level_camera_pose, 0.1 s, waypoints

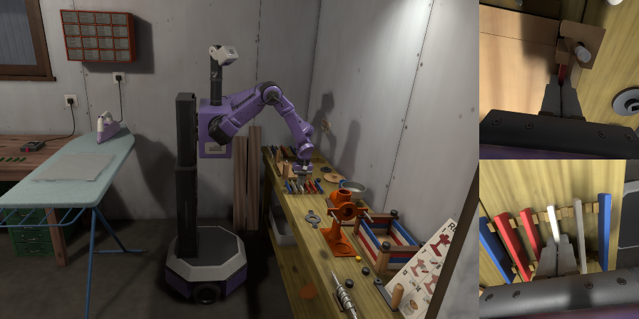R 343 733 1477, 0 100 0, -100 0 -9, 6. L 399 722 1760, 0 100 0, 100 0 9, 6. Base. Camera 760, 1 38 93, 100 -4 0
R586683619500600500400500491006 L600680690500600500600500509006 B500500500

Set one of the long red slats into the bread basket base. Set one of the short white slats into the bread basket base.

R586683619499600499400499491000 L600681690500600500600500510000
